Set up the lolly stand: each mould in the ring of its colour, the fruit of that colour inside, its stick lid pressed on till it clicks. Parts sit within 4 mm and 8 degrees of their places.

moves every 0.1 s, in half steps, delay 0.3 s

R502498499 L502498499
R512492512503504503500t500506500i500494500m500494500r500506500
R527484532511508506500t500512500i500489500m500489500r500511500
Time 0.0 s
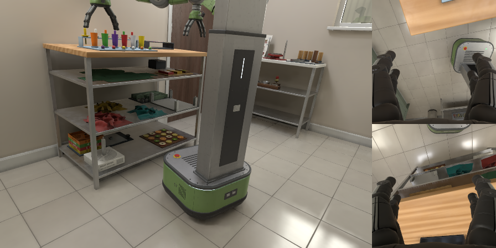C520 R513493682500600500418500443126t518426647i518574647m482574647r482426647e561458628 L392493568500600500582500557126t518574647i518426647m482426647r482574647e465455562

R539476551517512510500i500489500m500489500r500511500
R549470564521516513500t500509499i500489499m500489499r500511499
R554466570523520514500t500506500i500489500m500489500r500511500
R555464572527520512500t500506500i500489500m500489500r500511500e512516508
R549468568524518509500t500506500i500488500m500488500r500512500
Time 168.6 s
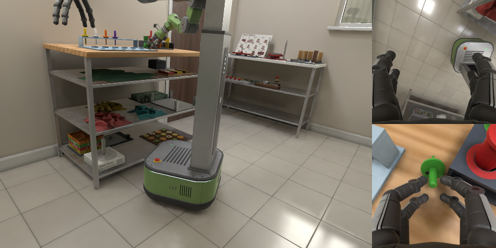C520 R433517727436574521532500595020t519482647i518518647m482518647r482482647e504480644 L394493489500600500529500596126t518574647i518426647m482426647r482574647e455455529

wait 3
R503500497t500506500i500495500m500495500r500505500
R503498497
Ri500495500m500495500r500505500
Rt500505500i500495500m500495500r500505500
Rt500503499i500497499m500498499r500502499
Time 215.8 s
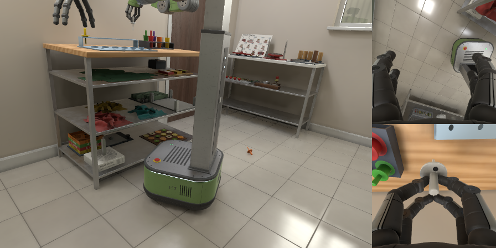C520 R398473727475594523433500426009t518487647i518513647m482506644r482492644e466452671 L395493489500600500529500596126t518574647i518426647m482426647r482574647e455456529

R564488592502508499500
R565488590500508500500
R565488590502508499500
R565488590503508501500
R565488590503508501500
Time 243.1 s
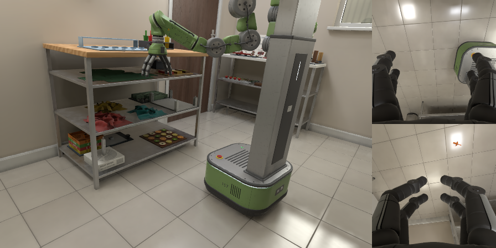C520 R720530702500600500437500578022t518481646i518519647m482520647r482481646e665493655 L464546560500600500574500567126t518574647i518426647m482426647r482574647e536508564

R500536500e500538500 L501536497e500538500
R499534498e500536500 L501536497e500536500
R501534497e500536500 L500536500e500536500
R501536497e500538500 L500538500e500536500
R500536500e500536500 L500536500e500536500
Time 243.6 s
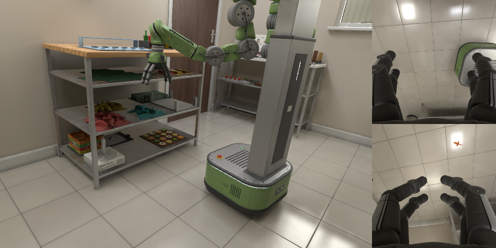C520 R720540702500600500437500578022t518481646i518519647m482520647r482481646e665503655 L464556560500600500574500567126t518574647i518426647m482426647r482574647e536518564

R500534500e500534500 L501532497e500534500
R499534498e500534500 L499532498e500534500
R499534498e500536500 L500536500e500536500
R502532499e500534500 L500536500e500536500
R502534499e500534500 L502534499e500534500
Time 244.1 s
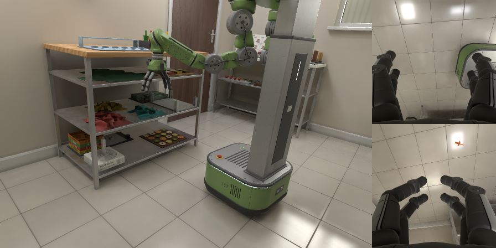C520 R720549702500600500437500578022t518481646i518519647m482520647r482481646e665513655 L464565560500600500574500567126t518574647i518426647m482426647r482574647e536528564

R499534498e500534500 L501532497e500534500
R499534498e500534500 L499534498e500534500
R500532500e500532500 L499532498e500532500
R500530500e500532500 L500532500e500532500
R500526500e503530501 L500528500e500530500
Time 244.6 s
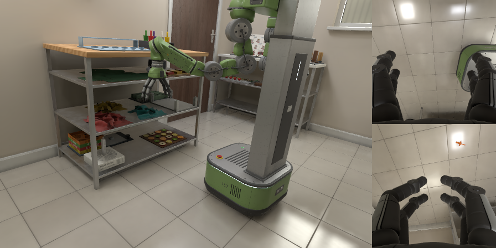C520 R720559702500600500437500578022t518481646i518519647m482520647r482481646e665522655 L464575560500600500574500567126t518574647i518426647m482426647r482574647e536537564

R501522497e503524501 L500522500e497526499
R501514497e502516499 L499514498e497516499
Re500508500 Le500508500
R500502500 L502502499
hold
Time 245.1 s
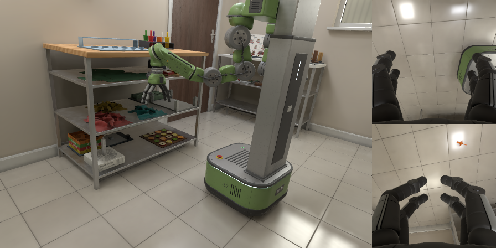C520 R720566702500600500437500578022t518481646i518519647m482520647r482481646e665531655 L464582560500600500574500567126t518574647i518426647m482426647r482574647e536546564

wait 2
L499502498
R499504498 L499506498
R499512498e500512500 L499512498e500512500
R502520499e500520500 L500520500e500520500
R502526499e500528500 L502526499e500528500
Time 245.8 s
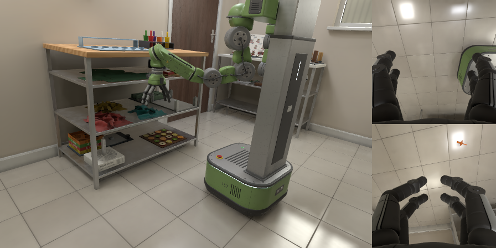C520 R720567702500600500437500578022t518481646i518519647m482520647r482481646e665532656 L464583560500600500574500567126t518574647i518426647m482426647r482574647e536547564

R499532498e500534500 L502532499e500534500
R499538498e500540500 L500540500e500540500
R500544500e500544500 L500548500e500544500
R500552500e500550500 L499552498e500550500
R500552500e500552500 L499552498e500550500
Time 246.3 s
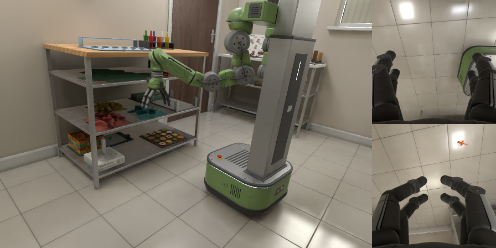C520 R720573702500600500437500578022t518481646i518519647m482520647r482481646e665538656 L464588560500600500574500567126t518574647i518426647m482426647r482574647e536552564

R501546497e500548500 L500548500e500548500
R501544497e500546500 L500544500e500546500
R500544500e500544500 L502544499e500544500
R500542500e500542500 L499542498e500542500
R500542500e500542500 L499542498e500542500
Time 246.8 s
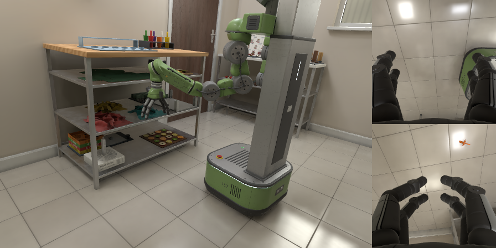C520 R720586702500600500437500578022t518481646i518519647m482520647r482481646e665551656 L464602560500600500574500567126t518574647i518426647m482426647r482574647e536565564

R499540498e500542500 L500540500e500542500
R499542498e500542500 L502542499e500542500
R502540499e500542500 L500540500e500542500
R502544499e500544500 L499542498e500544500
R500542500e500542500 L499542498e500542500
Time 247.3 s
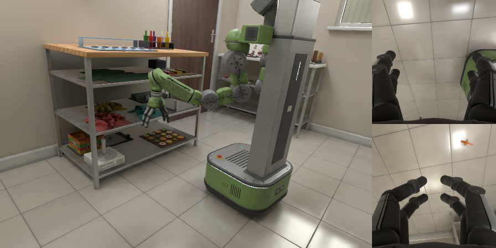C520 R720597702500600500437500578022t518481646i518519647m482520647r482481646e665562656 L464614560500600500574500567126t518574647i518426647m482426647r482574647e536577564

R499540498e500540500 L500540500e500540500
R499536498e500538500 L500538500e500538500
R499538498e500540500 L500538500e500540500
R500538500e500540500 L502540499e500540500
R500540500e500538500 L500540500e500540500
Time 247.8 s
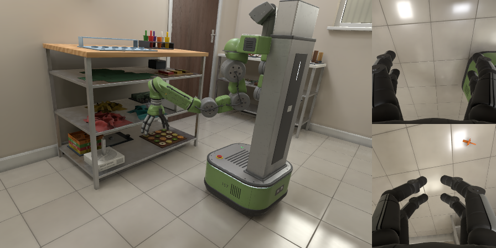C520 R720610702500600500437500578022t518481646i518519647m482520647r482481646e665576655 L464626560500600500574500567126t518574647i518426647m482426647r482574647e536590564

R500538500e500538500 L499538498e500538500
R502538499e500538500 L499538498e500538500
R502536499e500538500 L502538499e500538500
R499536498e500538500 L500536500e500538500
R499536498e500538500 L500536500e500536500
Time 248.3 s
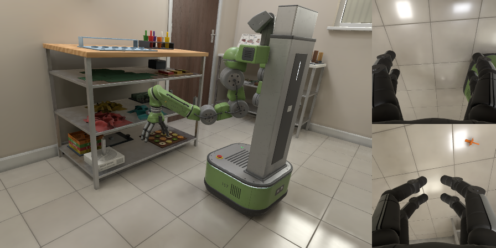C520 R720619702500600500437500578022t518481646i518519647m482520647r482481646e665584655 L464635560500600500574500567126t518574647i518426647m482426647r482574647e536599564

R500536500e500536500 L500536500e500536500
R500534500e500536500 L500536500e500536500
R500536500e500538500 L500538500e500538500
R500538500e500538500 L499538498e500538500
R500538500e500538500 L499538498e500538500
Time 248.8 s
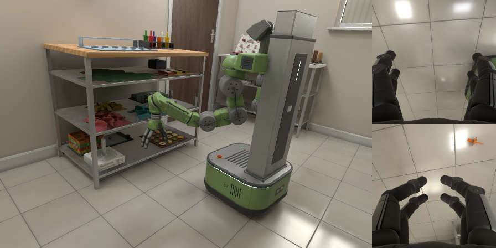C520 R720629702500600500437500578022t518481646i518519647m482520647r482481646e665594655 L464646560500600500574500567126t518574647i518426647m482426647r482574647e536609564

R499536498e500536500 L500536500e500536500
R501534497e500536500 L502534499e500536500
R502534499e500536500 L502534499e500536500
R500536500e500536500 L500538500e500536500
R500536500e500536500 L500538500e500536500
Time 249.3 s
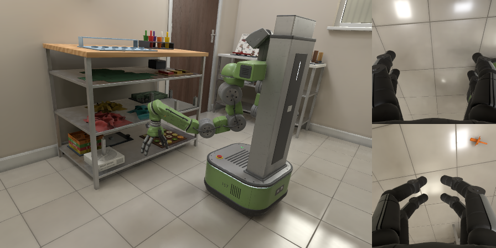C520 R720640702500600500437500578022t518481646i518519647m482520647r482481646e665604655 L464656560500600500574500567126t518574647i518426647m482426647r482574647e536619564

R500534500e500534500 L500534500e500534500
R500532500e500532500 L500532500e500532500
R500528500e500528500 L500528500e497530499
R499520498e503524501 L499520498e497524499
R499512498e503516501 L499512498e497516499
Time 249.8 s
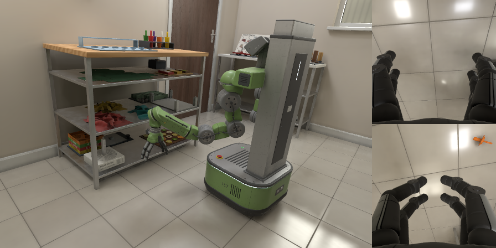C520 R720650702500600500437500578022t518481646i518519647m482520647r482481646e665616656 L464666560500600500574500567126t518574647i518426647m482426647r482574647e536630564

R500506500e503508501 L500506500e500508500
Le502502499
hold
hold
hold
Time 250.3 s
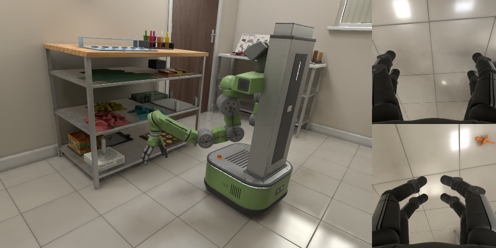C520 R720654702500600500437500578022t518481646i518519647m482520647r482481646e665619656 L464670560500600500574500567126t518574647i518426647m482426647r482574647e536634564

R502500504498494494500t501501501i500497500m500498500r500502500
R503500512493488488500t501504501i500494500m500495500r500505500
R502500521488480481500
R503500527483474475500t500505500i500494500m500495500r500505500
R503502532480468469500t500506500i500494500m500495500r500505500
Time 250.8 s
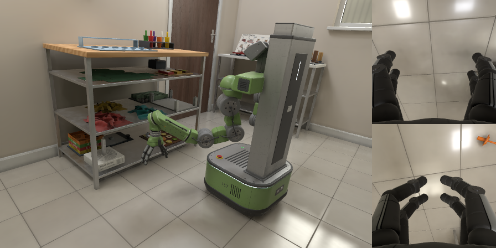C520 R721654702503600499435503576021t518481646i518518647m482519647r482481646e665620656 L464670560500600500574500567126t518574647i518426647m482426647r482574647e536634564

R502502536479464466500t500506500i500494500m500495500r500505500
R500504535475462463500t500506500i500494500m500495500r500505500
R500504535475462463500t500506500i500494500m500495500r500505500
R499506533475462463500t500505500m500495500r500505500
R499508533477462462500m500495500r500505500
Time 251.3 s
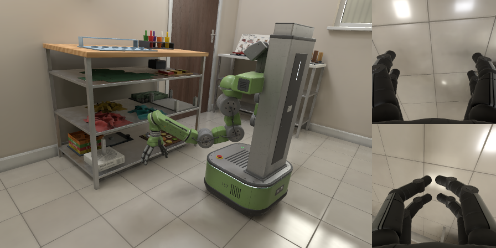C520 R722654710531594486422534552004t519490647i518509647m482512647r482488647e661624661 L464670560500600500574500567126t518574647i518426647m482426647r482574647e536634564

R496510532478462464500t500504498i500494497m500496498r500504498
R496510530478462464500t500506497i500492496m500494497r500506497
R493514529475460463500i500492497r500505498
R493514529477460462500r500505498
R492514527478460464500m500495498e472532464
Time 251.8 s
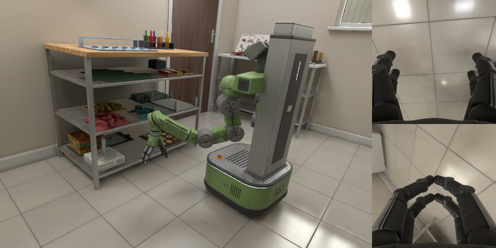C520 R723656720569571485430571509000t519494647i518506647m482506646r482494646e650634662 L464670560500600500574500567126t518574647i518426647m482426647r482574647e536634564

R491514525478460464500e475526461
R491516525478460464500i500493497
R489518524478460464500t500505498
R487520525479458466500
R484522524479456466500t500504498i500494497
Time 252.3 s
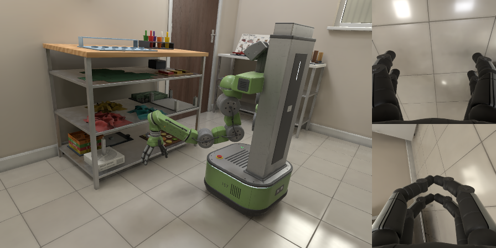C520 R721659728591541503461587470000t519494647i518506648m482506646r482494646e643643653 L464670560500600500574500567126t518574647i518426647m482426647r482574647e536634564

R483524522477456466500r500504498
R481524521477456466500
R481526521478456468500m500496498
R478528520477456471500t500504498
R474530520475456472500i500495497
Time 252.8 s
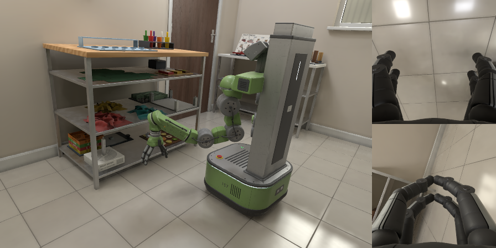C520 R717664735593518531501585447000t519494647i518506647m482506646r482494646e639648643 L464670560500600500574500567126t518574647i518426647m482426647r482574647e536634564

R471532519476454473500t500503498
R468534518474454474500
R464536518473454477500
R461540515472452480500i500495498
R458542514470452480500
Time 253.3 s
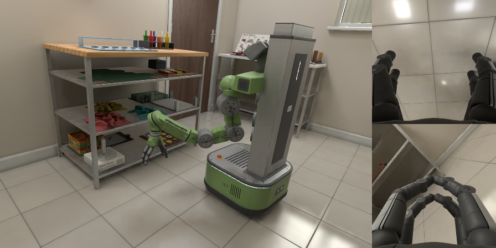C520 R709672742576506564546565439000t519494646i518506647m482506646r482494646e636652631 L464670560500600500574500567126t518574647i518426647m482426647r482574647e536634564

R455544511469452483500
R452544510469454483500
R449544509470454485500
R447544508468454486500i500496498r500503498
R446544506466454486500t500503498
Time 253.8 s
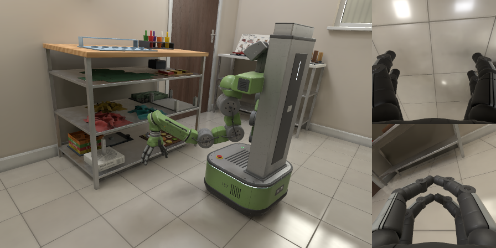C520 R696683746544516588580538453000t519494646i518506647m482506646r482494646e634653626 L464670560500600500574500567126t518574647i518426647m482426647r482574647e536634564

R445546504466454486500
R445546504466454486500
R445546504463454485500t500502499
R444544502463454485500
R445542499466456486500
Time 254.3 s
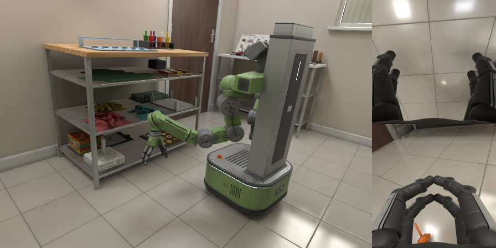C520 R678698748507543590598513487000t519494646i518506646m482506646r482493646e635648629 L464670560500600500574500567126t518574647i518426647m482426647r482574647e536634564

R450538500468460487500
R458532498474466489500
R467524499479474492500m500497499
R476518499484480494500
R482512499488484497500
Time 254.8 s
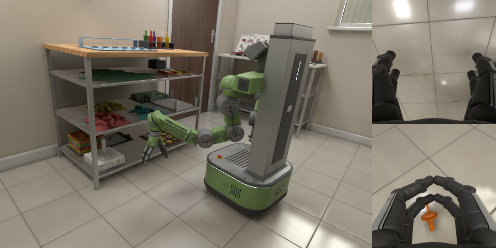C520 R665709747484566573598501520000t519493646i518506646m482506646r482493646e639646636 L464670560500600500574500567126t518574647i518426647m482426647r482574647e536634564

R487508499492490497500
hold
R498500501500498500500
hold
hold
